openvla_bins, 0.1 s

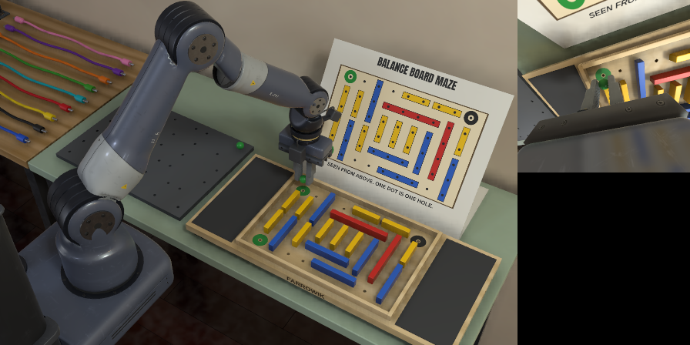R 104 10 1524, 2 74 67, 83 36 -42, 18. Base. Camera 1130, -2 -73 -68

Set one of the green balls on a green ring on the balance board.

128 133 132 128 128 128 0 128 128 128
